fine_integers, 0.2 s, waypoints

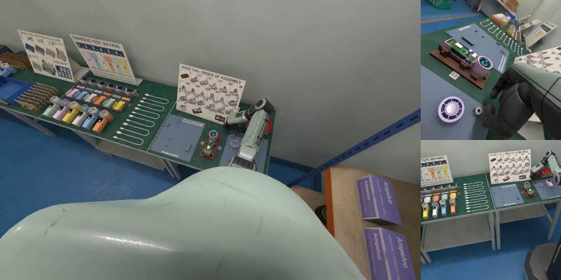R 633 62 854, -1 1 -100, -1 100 1, 4, tips 23 40 129, 24 73 131, 8 52 89, -13 49 79. Base. Head 19 60. Camera 94 21 1649, 47 16 -87, 32 -95 0
63314,6172,85424,154,-31322,-165,384,2251,3963,12903,2406,7285,13060,797,5229,8925,-1349,4855,7937,0,0,0,3269,10472

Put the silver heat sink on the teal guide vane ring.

63693,5508,84951,149,-31396,-75,372,2250,3973,12904,2380,7204,13054,795,5247,8936,-1347,4856,7948,1,0,-2,3241,10473
